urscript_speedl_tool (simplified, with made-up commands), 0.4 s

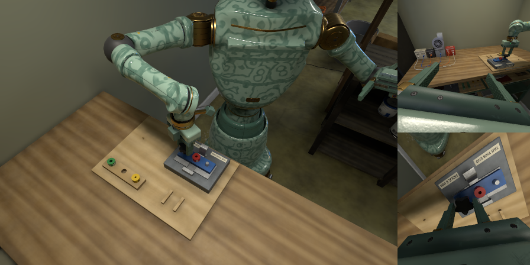R -44 656 474, 0 100 0, 61 0 -79, 41. L 524 492 509, -71 17 -68, -64 25 73, 110. Base. Camera 750, 0 78 63, 100 0 0

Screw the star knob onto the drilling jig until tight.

right: speedl(in_tool([0.002, 0.000, 0.000, 0.01, 0.00, 2.09]), a=5)
right: rq_move(184)
left: speedl(in_tool([0.000, 0.000, 0.000, 0.00, 0.00, 0.00]), a=5)
left: rq_move(0)
set_base([0.000, 0.000, 0.000])
